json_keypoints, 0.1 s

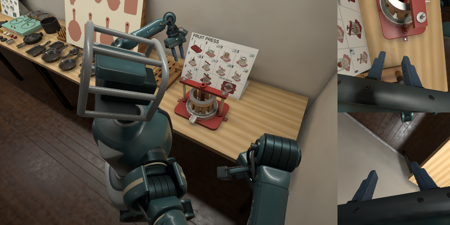R 288 -299 357, 1 1 -100, 0 100 1, 69. L 350 477 251, 10 -34 -94, -96 -30 0, 34. Base. Camera 78 -414 896, 12 63 -77, 96 -28 -8
{"right": {"points": [286.8, -300.3, 476.5, 287.8, -343.3, 356.1, 287.5, -254.7, 357.0]}, "left": {"points": [338.0, 517.9, 362.8, 324.8, 469.4, 250.6, 376.1, 485.2, 250.5]}, "base": [0.0, 0.0, 0.000]}

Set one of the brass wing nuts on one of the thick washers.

{"right": {"points": [286.9, -300.2, 476.5, 287.9, -343.3, 356.1, 287.5, -254.7, 357.0]}, "left": {"points": [353.2, 562.9, 357.7, 332.7, 531.0, 240.7, 385.0, 543.1, 240.6]}, "base": [0.0, 0.2, 0.000]}
